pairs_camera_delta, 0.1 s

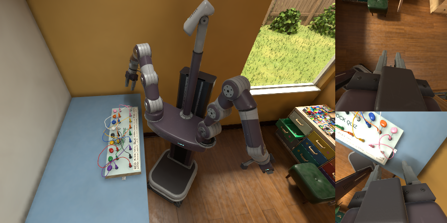R -308 -198 1327, -28 84 46, -76 -49 43, 60. L 506 288 826, 58 58 56, 0 69 -72, 25. Base. Camera 1043, 5 -71 -70

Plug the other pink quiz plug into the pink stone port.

R: position x=+2 y=-1 z=+1 rotation rx=+0.5 ry=+0.6 rz=-0.4 | L: position x=+0 y=+0 z=+0 rotation rx=+0.1 ry=+0.0 rz=+0.0 | base forward=+0 left=+0 turn_left=+0.0
